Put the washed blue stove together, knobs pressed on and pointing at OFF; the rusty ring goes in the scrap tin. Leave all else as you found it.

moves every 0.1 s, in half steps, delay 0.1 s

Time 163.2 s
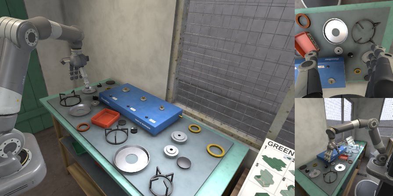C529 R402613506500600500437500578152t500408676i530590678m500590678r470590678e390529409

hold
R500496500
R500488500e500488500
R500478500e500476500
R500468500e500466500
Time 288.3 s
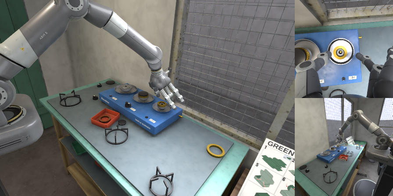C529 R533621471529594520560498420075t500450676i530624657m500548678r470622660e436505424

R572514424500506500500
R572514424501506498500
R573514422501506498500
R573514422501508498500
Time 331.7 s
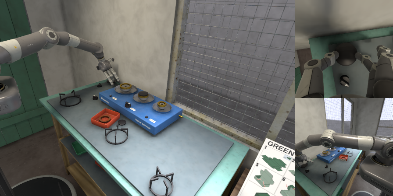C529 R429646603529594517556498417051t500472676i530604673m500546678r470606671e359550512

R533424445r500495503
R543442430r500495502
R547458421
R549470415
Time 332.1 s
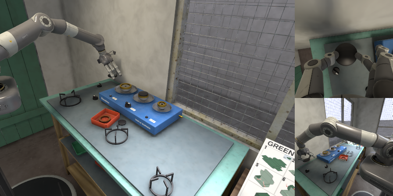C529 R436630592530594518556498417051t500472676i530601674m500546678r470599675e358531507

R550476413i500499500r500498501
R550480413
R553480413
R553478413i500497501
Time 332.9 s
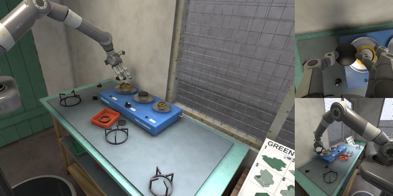C529 R458620554530594518557498418051t500472676i530597675m500546678r470595676e368508489

R546488423
R533498442
R519506465
R509504487
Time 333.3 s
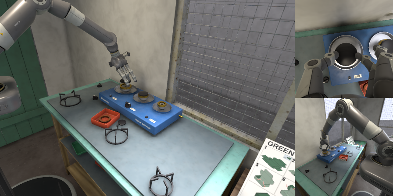C529 R468618537529594518556498417051t500472676i530596676m500546678r470595676e374504481

hold
R498500499
hold
hold
R500498500
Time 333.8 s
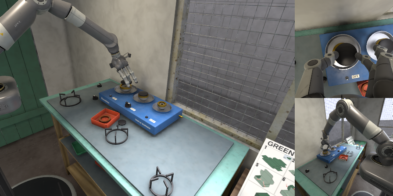C529 R469619536529594517556498417051t500472676i530595676m500546678r470595676e375504481

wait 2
R498512503
R495524507
R494526508
R497520505
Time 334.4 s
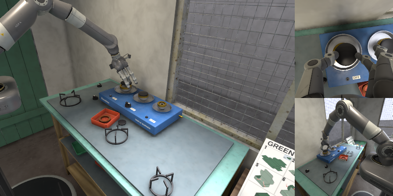C529 R469622536529594517556498417051t500472676i530595676m500546678r470595676e376505482

R499514502
R500510500
R498506499
hold
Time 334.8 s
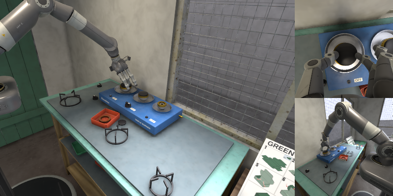C529 R468625537530594517556497417051t500472676i530595676m500546678r470595676e376507483

R500504500
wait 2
R498500499
R497498501
R496498502
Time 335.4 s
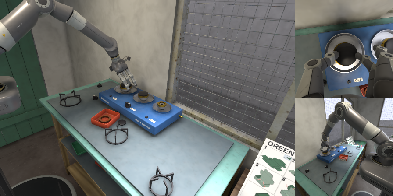C529 R468625537530594517556497417051t500472676i530595676m500546678r470595676e376507483

R496500502
R499502502
R500504500
hold
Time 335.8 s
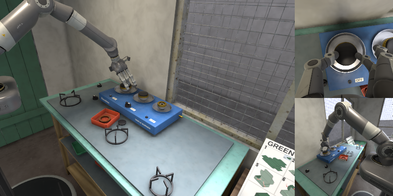C529 R468626538529594517556498417051t500472676i530595676m500546678r470595676e376507483

hold
hold
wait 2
Rt500506499i500502499m500486498r500503498
Rt500478506i500514492m500507503r500514492
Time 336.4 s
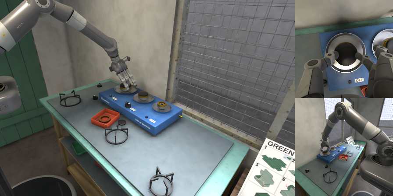C529 R468626538529594517556498417051t500472676i530595676m500546678r470595676e376507483

Rt500451504i500517490m500532502r500522487
Rt500443500i500525483m500540500r500522486
Rt500452494m500533497r500518487
R500498500t500474494i500512490
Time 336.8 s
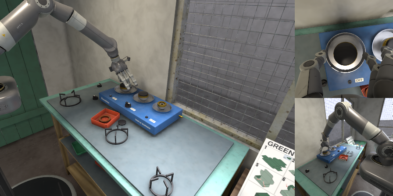C529 R468626538529594517556498417126t500428681i530617663m500577681r470617663e376507483

R500488500i500505496
R494478498500498500500t500496498m500502499
R464480492498490503500
R431488487495482507500t500499499
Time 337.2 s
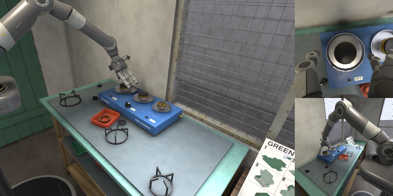C529 R466623537529594517558497418152t500411676i530625656m500587678r470624657e375505483

R408500482494476508500
R397510480493472507500
R395516479492472509500
R395518479490472510500
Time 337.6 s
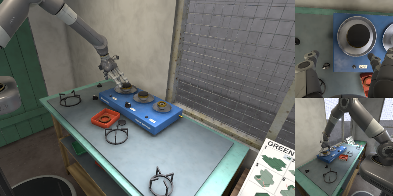C529 R445624533521596518572497431152t500411676i530625657m500587678r470624657e369496477

R397518480492472509500
R396518482490472508500
R395518479490472508500
R397518480490472508500
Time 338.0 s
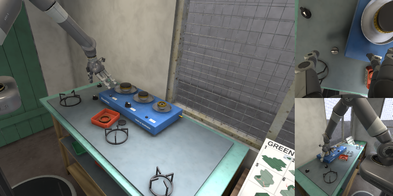C529 R422628529512598515586497449152t500411676i530625657m500587678r470624657e362490473

R397518480488472506500
R394518481488472506500
R394520481488472506500
R397520480489472505500
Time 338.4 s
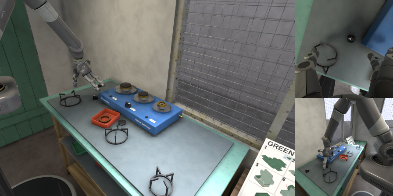C529 R398632524505599509595498469152t500411676i530625657m500587678r470624657e355486471

R399522481488472504500
R405524483488474504500
R430524488493482503500
R461522493496490502500
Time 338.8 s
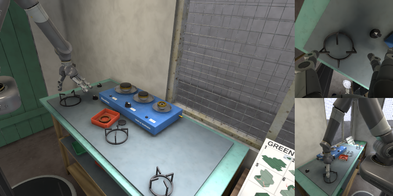C529 R376637520502600501599498489152t500411676i530625657m500587678r470624657e348485472

R483512496
R496504499499498502500
hold
hold
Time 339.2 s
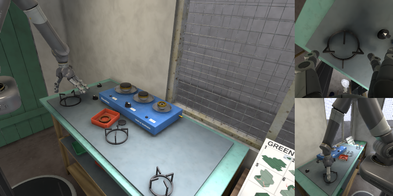C529 R373639520501600500600499492152t500411676i530625657m500587678r470624657e346486474

hold
R500512500
R498524499
R500526500500498500500
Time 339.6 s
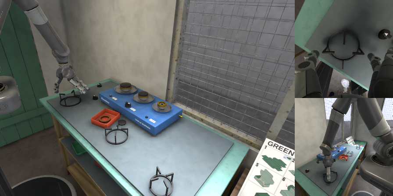C529 R373641519501600500600499492152t500411676i530625657m500587678r470624657e347487475

R501524498
R501518498
R500510500
hold
